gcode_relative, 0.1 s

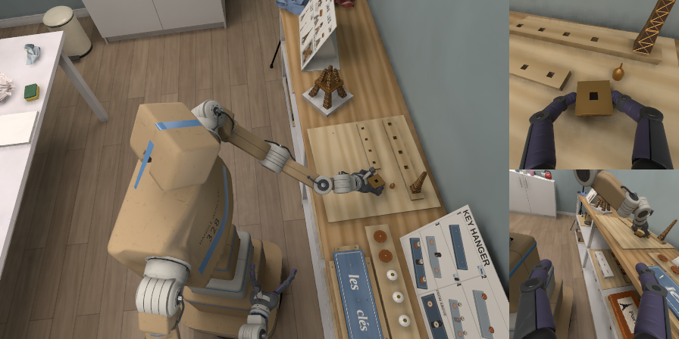R 270 -95 124, 11 94 -33, 98 -5 19, 126, tips 0 -74 146, 0 74 147. L 628 338 25, 62 45 -64, 58 -81 0, 48, tips 0 32 146, 0 -32 147. Base. Camera 377 -425 1381, -16 49 -86, 98 15 -9

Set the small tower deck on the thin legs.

T2 G91 G1 X0.0 Y0.0 Z0.0 A0.0 B0.0 C0.0 S30.6
T2 M100 (thumb) 0.0 -8.5 -4.3
T2 M100 (index) 0.0 11.6 -7.3
